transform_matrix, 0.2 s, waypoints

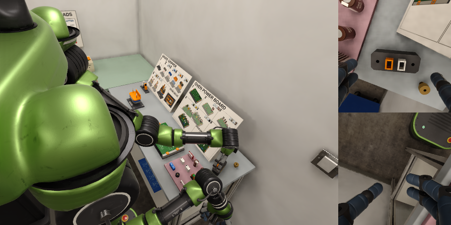R 433 -284 58, 0 0 -100, -47 88 0, 35, tips 0 -27 145, 12 26 147, -12 26 147. L 655 -93 78, -2 0 -100, 94 33 -1, 112, tips 0 65 145, 12 -64 147, -12 -64 146. Base. Camera 95 -411 847, 42 64 -64, 87 -49 7
right matrix: -0.880 -0.475 -0.001 0.433 -0.475 0.880 0.002 -0.284 0.000 0.002 -1.000 0.058; gripper: 0.035; thumb: 0.000 -0.027 0.145; index: 0.012 0.026 0.147; middle: -0.012 0.026 0.147
left matrix: -0.330 0.944 -0.015 0.655 0.944 0.330 0.003 -0.093 0.008 -0.014 -1.000 0.078; gripper: 0.112; thumb: 0.000 0.065 0.145; index: 0.012 -0.064 0.147; middle: -0.012 -0.064 0.146
base: 0.000 0.000 0.000

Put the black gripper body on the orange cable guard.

left matrix: -0.330 0.944 -0.013 0.655 0.944 0.330 0.001 -0.090 0.005 -0.012 -1.000 0.050; index: 0.012 -0.063 0.147
